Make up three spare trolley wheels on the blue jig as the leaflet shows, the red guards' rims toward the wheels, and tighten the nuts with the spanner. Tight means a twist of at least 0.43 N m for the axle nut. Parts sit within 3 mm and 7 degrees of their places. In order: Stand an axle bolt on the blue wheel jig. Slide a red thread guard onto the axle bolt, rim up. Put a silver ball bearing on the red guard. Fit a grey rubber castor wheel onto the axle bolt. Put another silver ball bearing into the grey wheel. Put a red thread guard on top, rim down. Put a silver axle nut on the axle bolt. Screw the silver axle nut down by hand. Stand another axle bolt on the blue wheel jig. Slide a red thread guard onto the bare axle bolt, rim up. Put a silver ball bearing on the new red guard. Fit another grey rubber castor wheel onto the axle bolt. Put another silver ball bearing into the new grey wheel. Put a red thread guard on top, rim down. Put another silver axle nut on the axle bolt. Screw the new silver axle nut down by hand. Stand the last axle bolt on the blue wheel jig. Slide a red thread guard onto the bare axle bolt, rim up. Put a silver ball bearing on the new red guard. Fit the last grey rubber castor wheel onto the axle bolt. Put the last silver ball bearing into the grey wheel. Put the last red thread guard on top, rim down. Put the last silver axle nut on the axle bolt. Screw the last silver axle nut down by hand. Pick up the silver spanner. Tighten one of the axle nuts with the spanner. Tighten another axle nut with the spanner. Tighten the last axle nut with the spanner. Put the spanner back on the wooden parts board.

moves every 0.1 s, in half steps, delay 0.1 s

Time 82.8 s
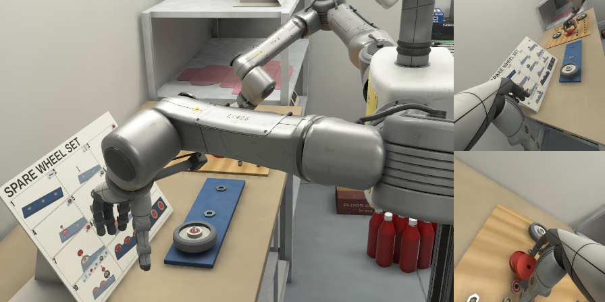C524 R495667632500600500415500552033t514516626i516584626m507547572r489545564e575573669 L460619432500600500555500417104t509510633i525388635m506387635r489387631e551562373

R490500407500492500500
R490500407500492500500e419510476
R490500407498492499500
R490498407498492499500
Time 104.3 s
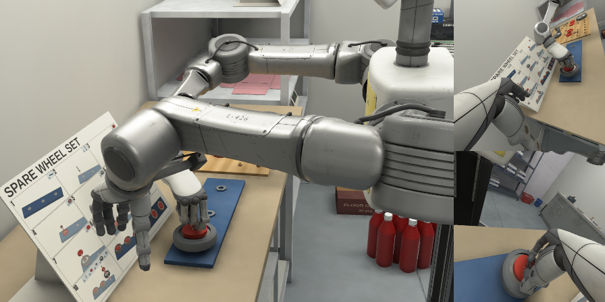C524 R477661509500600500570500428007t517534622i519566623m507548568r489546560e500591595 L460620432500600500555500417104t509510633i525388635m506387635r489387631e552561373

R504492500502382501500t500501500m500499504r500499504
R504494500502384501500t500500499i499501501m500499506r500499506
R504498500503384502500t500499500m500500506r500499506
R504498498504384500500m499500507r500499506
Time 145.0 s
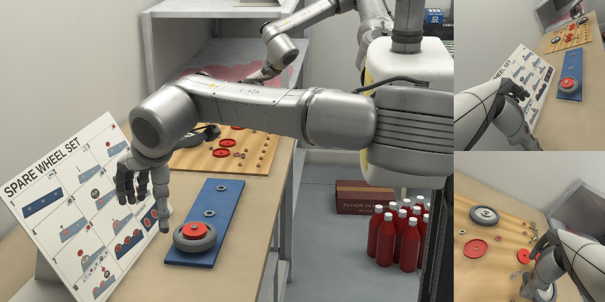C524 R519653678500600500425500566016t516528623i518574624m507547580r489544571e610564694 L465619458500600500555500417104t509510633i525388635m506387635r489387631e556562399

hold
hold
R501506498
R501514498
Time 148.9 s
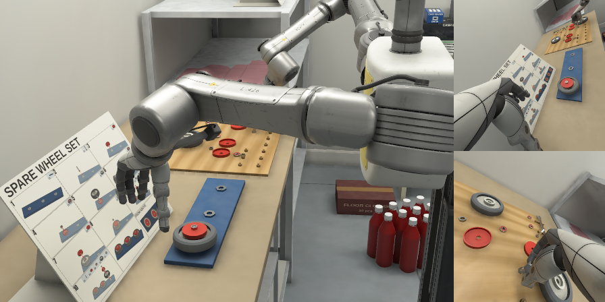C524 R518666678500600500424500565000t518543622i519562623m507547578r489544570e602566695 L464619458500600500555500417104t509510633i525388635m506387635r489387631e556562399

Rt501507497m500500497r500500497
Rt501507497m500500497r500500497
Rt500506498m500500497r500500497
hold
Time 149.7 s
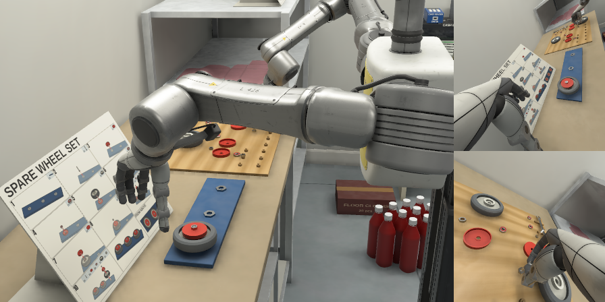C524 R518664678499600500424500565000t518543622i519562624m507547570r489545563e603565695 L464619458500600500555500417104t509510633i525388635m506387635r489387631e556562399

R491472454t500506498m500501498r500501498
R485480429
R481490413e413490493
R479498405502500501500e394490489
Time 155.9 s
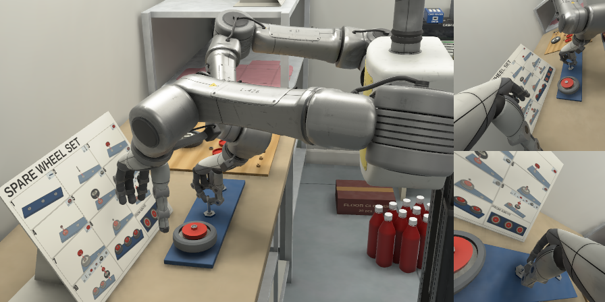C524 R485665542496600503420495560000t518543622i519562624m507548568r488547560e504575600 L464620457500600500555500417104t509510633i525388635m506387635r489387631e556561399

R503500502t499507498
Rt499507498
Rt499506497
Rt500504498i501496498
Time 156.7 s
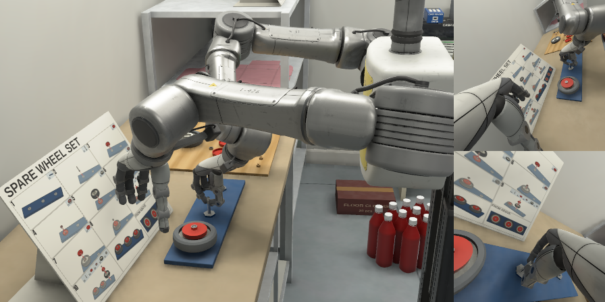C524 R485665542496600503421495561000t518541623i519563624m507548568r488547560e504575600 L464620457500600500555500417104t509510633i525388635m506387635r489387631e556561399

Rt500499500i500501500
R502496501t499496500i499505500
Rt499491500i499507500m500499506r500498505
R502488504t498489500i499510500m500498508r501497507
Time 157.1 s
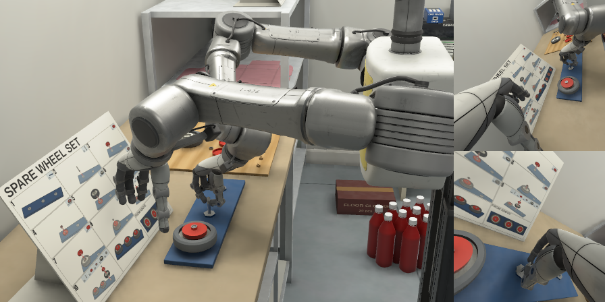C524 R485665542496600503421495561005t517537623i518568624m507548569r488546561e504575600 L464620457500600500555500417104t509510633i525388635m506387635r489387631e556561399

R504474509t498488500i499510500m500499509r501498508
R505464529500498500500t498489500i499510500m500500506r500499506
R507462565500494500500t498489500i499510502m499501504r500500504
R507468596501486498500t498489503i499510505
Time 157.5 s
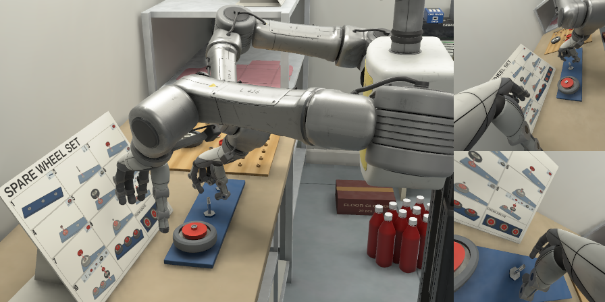C524 R485659548496600503420495559026t515522623i517581625m507547579r489544570e505570607 L464620457500600501555500417104t509510633i525388635m506387635r489387631e556561399

R507480615501476498500t498490506i500510508m500500501r500500501
R506492619499468497500t498493505i500505505
R509496618499464497500i500501500
R509498618499464497500t500498501i500499499
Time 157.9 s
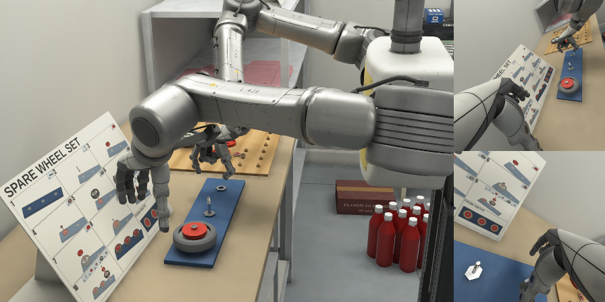C524 R487657572496600502409496541040t513512629i516590631m507547580r489544571e512563634 L464620458500600501555500417104t509510633i525388635m506387635r489387631e556561399

R509498618499464497500t500501500
R509498618499464497500t500501500
R509498618499464497500t500501500
R508498620499466497500t500499500
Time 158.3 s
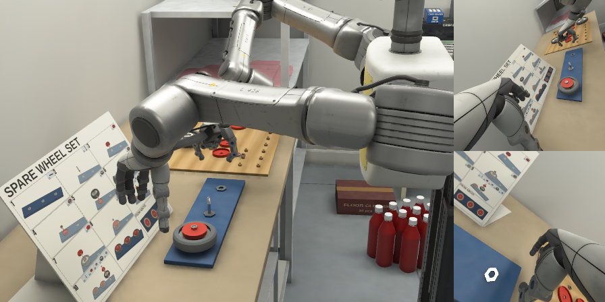C524 R488657596498600501401498516039t513513629i516590631m507547580r489544571e531559663 L464620458500600501555501417104t509510633i525388635m506387635r489387631e556561399

R506498619499466497500e620486602
R506498619499464497500e620484584
R507500617499464497500e617486570
R507504610498470499500e599490552
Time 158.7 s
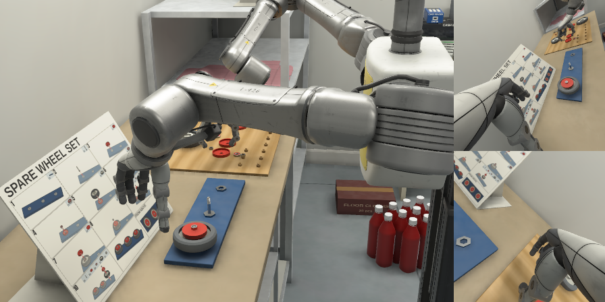C524 R490657620500600501400500491040t513512629i516590631m507547580r489544571e556556681 L464619458500600501555501417104t509510633i525388635m506387635r489387631e556561399

R506512597498482499500e574500536
R503516575500492500500e543506522
R503520542
R501516517
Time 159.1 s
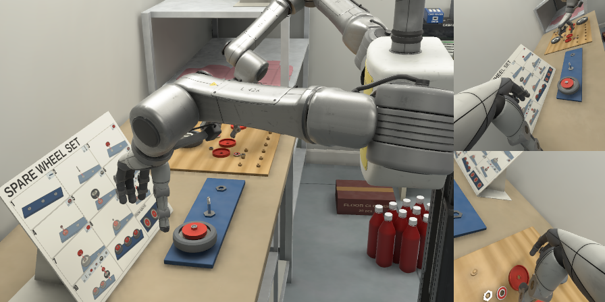C524 R491660635500600500402500482040t513512629i516590631m507547580r489544571e567557686 L464619458500600500555500417104t509510633i525388635m506387635r489387631e556561399

R502510504
R503504502
hold
hold
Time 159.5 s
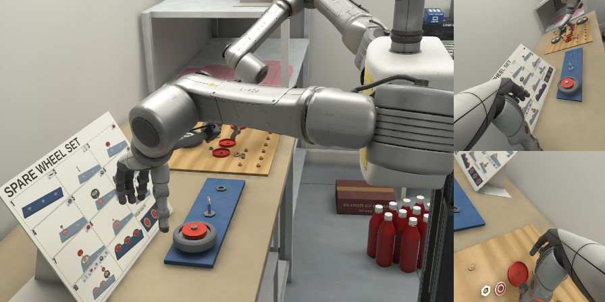C524 R491662636500600500402500482040t513512629i516590631m507547580r489544571e567558687 L464619458500600500555500417104t509510633i525388635m506387635r489387631e556561399

hold
hold
hold
R501500498
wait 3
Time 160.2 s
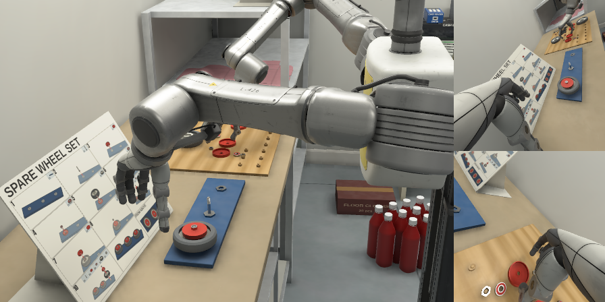C524 R491662636500600500402500482040t513512629i516590631m507547580r489544571e566558687 L464619458500600500555500417104t509510633i525388635m506387635r489387631e556561399

R503510499
R503526499
R503542499
R503550499
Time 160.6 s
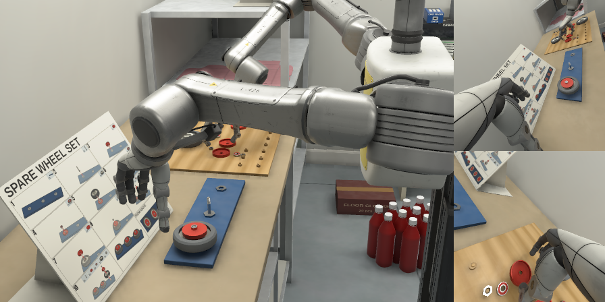C524 R491667635500600500402500482040t513512629i516590631m507547580r489544571e564561687 L464619458500600500555500417104t509510633i525388635m506387635r489387631e556561399

R503540499
R502526501
R502510501499500502500
hold
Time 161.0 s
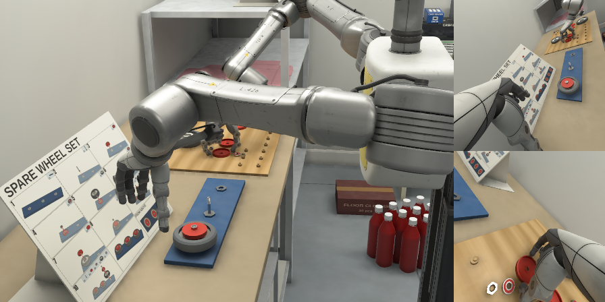C524 R491672635500600500402500482040t513512629i516589630m507547580r489544571e562565687 L465619458500600500555500417104t509510633i525388635m506387635r489387631e556561399

hold
hold
Rt501504497i500497497
Rt502507493i500493493
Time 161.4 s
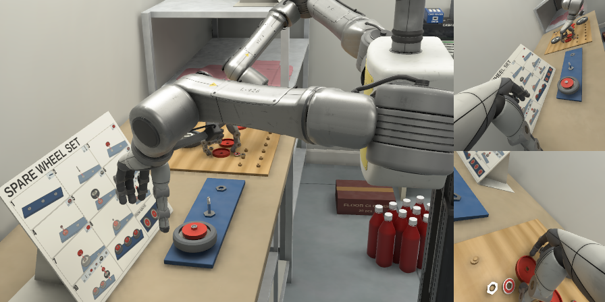C524 R491672635500600500402500482039t513513628i516589630m507547580r489544571e562566687 L465620458500600500555500417104t509510633i525388635m506387635r489387631e556562399

Rt502510494i501490494
Rt500502499i500499500
Rt499500504i500497502m500500499r500500499
R503498499t499502504i500495501m500500497r500500497
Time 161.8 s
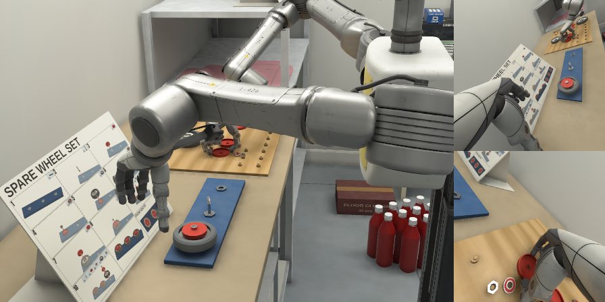C524 R491673635500600500402500482034t514516625i516586627m507547580r489544571e562566687 L464619458500600500555500417104t509510633i525388635m506387635r489387631e556561399

R503500499t500504501i501495499m500500496
Rt500504499r500500497
Rt500504499m500500497r500500497
Rt500504499m500500497r500500497
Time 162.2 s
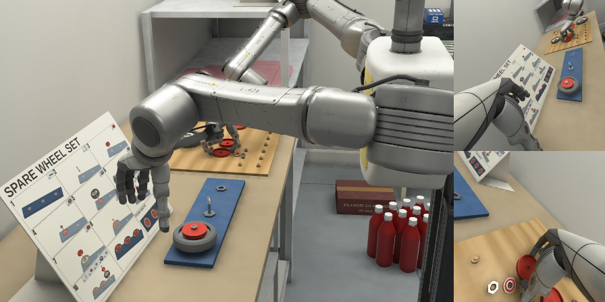C524 R491673635500600500402500482033t514516626i517584626m507547575r489544567e562566687 L464620458500600500555500417104t509510633i525388635m506387635r489387631e556561399

Rt500504500m500500497r500501498
R502496501
R502486501
R501478491
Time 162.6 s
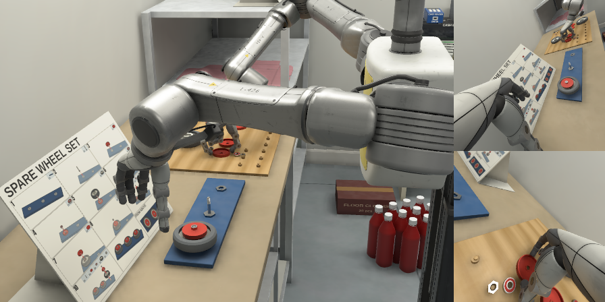C524 R491672635500600500402500482033t514516626i517584626m507547572r489545565e562565687 L464620458500600500555500417104t509510633i525388635m506387635r489387631e556561399

R501474475
R500480451500504500500
R498490428500508500500e448506477
R495498412501510498500e428512468
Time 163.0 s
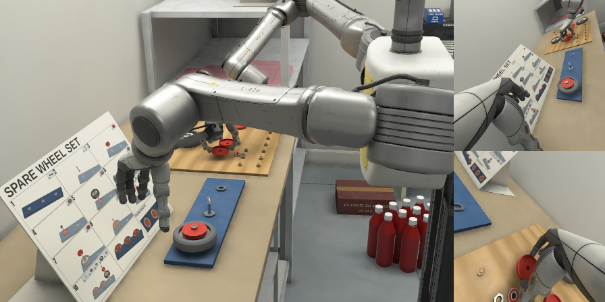C524 R490669626500600500401500485033t514516626i517584626m507547572r489545565e557565685 L465619458500600500555500417104t509510633i525388635m506387635r489387631e556561399

R496498408501510498500e420514458
R496498408500510500500e421516453
R498498407500510500500
R497498409500510500500
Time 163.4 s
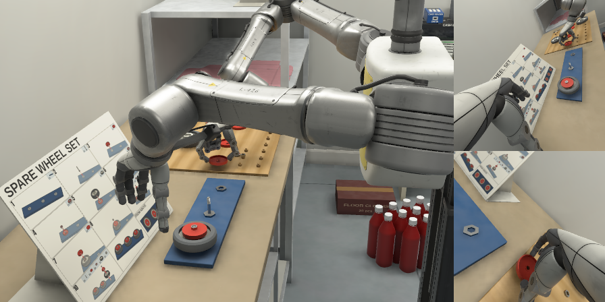C524 R489668607501600500400501492033t514516626i517584626m507547572r489545565e541568676 L464620458500600500555500417104t509510633i525388635m506387635r489387631e556561399

R497498409500510500500
R496498408500510500500
R497496409500510500500e428514423
R496490411500512500500e432506416
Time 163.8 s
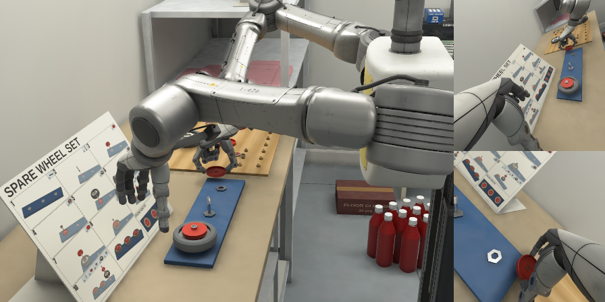C524 R488668588502600500400502500033t514516626i517584626m507547572r489545565e526571662 L464620457500600500555500417104t509510633i525388635m506387635r489387631e556561399

R496482411500512500500
R497472414500510500500
R497464418500510500500
R498458419500510500500
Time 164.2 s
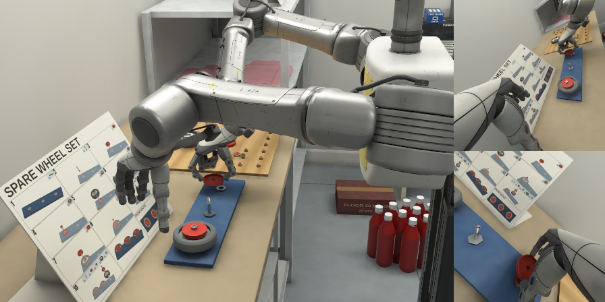C524 R486663570502600500400502508033t514516626i517584626m507547572r489545565e515571645 L464620457500600500555500417104t509510633i525388635m506387635r489387631e556561399

R498458419498510499500
R498462419498510499500
R497472418500510500500
R498484423500508500500
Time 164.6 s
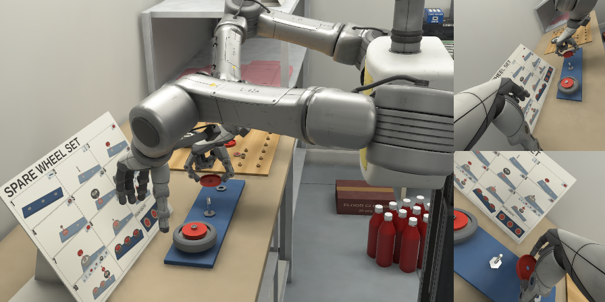C524 R485656554503600500401503515033t514516626i517584626m507547572r489545565e509568629 L464620457500600500555500417104t509510633i525388635m506387635r489387631e556561399

R498494435500508500500
R500498455500506500500
R501498472
R501498487497502501500
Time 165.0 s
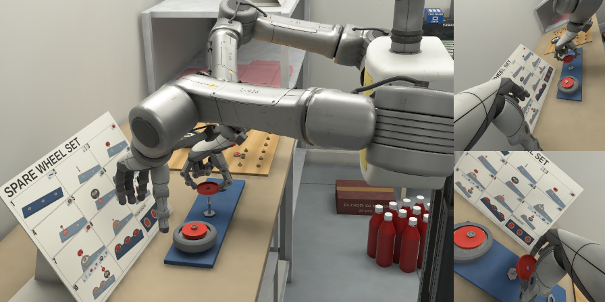C524 R484655543503600500402503520033t514516626i517584626m507547572r489545565e506569618 L464620457500600500555500417104t509510633i525388635m506387635r489387631e556561399

R501500494
hold
R503498499
hold
hold
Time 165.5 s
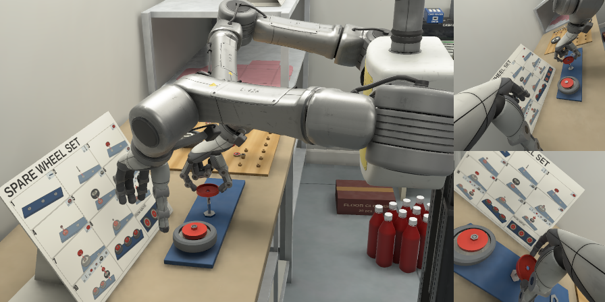C524 R484655542503600499402503520033t514516626i517584626m507547572r489545565e506570617 L464620457500600500555500417104t509510633i525388635m506387635r489387631e556561399

hold
hold
hold
R502500504
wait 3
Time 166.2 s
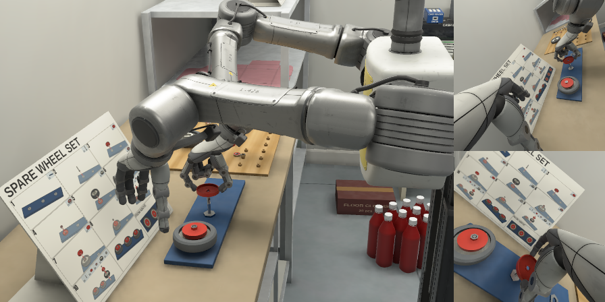C524 R484656542503600499402503520033t514516626i517584626m507547572r489545565e506570617 L464620457500600500555500417104t509510633i525388635m506387635r489387631e556561399

R502506501497500501500
R502514501
R502520501497500501500
R502518501
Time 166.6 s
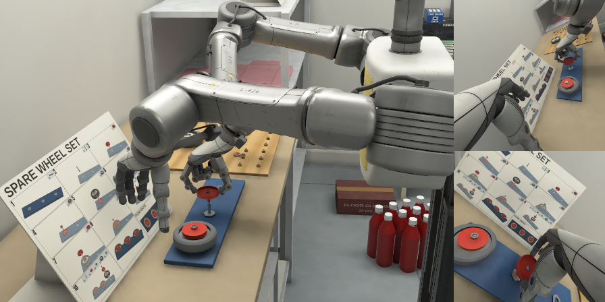C524 R484658542503600498402503520033t514516626i517584626m507547572r489545565e506572618 L464620457500600500555500417104t509510633i525388635m506387635r489387631e556561399

R502522501
R503528502
R503540502
R503546502
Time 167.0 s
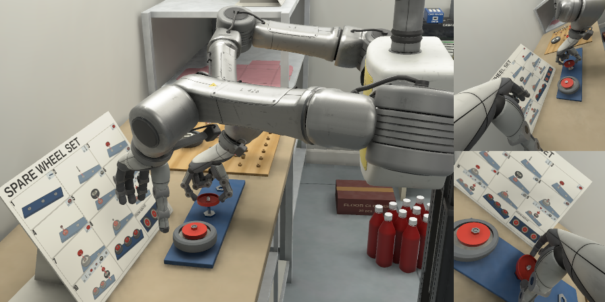C524 R484664542503600497402503520033t514516626i517584626m507547572r489545565e505576617 L464620457500600500555500417104t509510633i525388635m506387635r489387631e556561399

R502538501
R502524501
R502510501
hold
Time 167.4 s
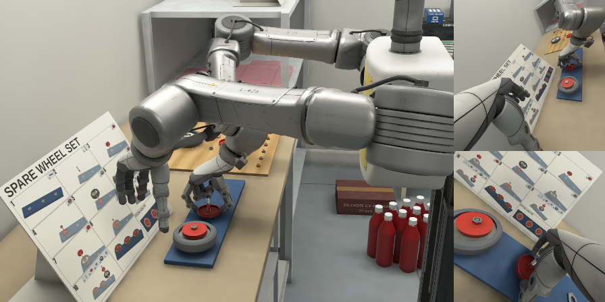C524 R484670542503600497402503520033t514516626i517584626m507547572r489545565e504580616 L464620457500600500555500417104t509510633i525388635m506387635r489387631e556561399

hold
R502500504500502500500i500498499r500500499
Rt500501500i500499500
R502498501t500499500i500500501r500500501
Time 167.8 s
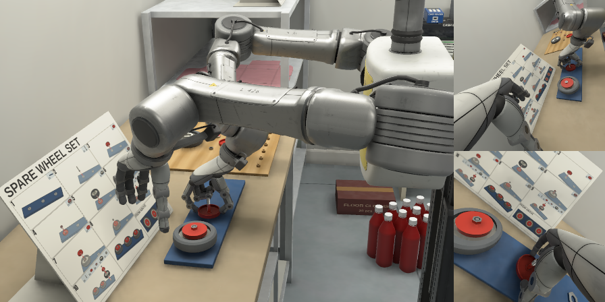C524 R484670542503600497402503521033t514516626i517584626m507547572r489545564e504580616 L464620457500600500555500417104t509510633i525388635m506387635r489387631e556561399

Rt500499501i500501501r500500501
R502496501t500499502i500501502
R503492502t500500501i500501502
R503478502t499498503i500502503
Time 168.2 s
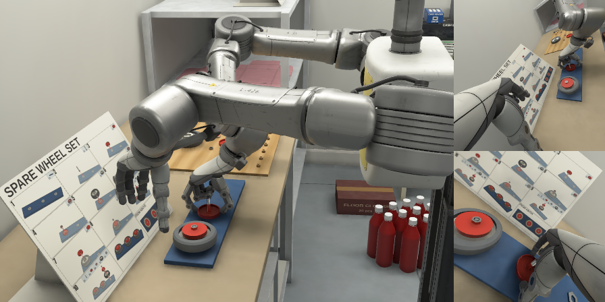C524 R484670542503600497402503521036t513514628i517586628m507547572r489545565e504580616 L464620457500600500555500417104t509510633i525388635m506387635r489387631e556561399

R504462509i500503502m500500502r500500501
R508450536t500498501m500500505r500499504
R516446569500498500500m500500506r500499505
R520458597500496500500
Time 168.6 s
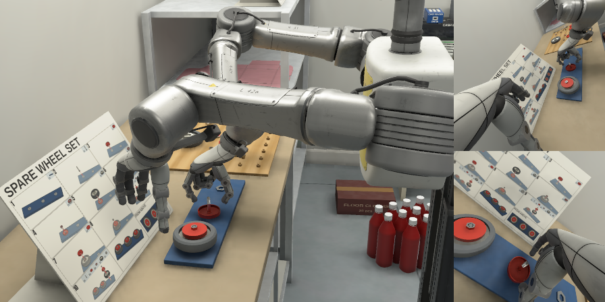C524 R486661549502600497402503521039t513513630i517589630m507547577r489544569e507573623 L464620457500600501555500417104t509510633i525388635m506387635r489387631e556561399

R523474611500492500500i500501500m500500503r500500502
R526488617502490501500
R526494617502490501500r500500501
R526498617502490501500e566480609
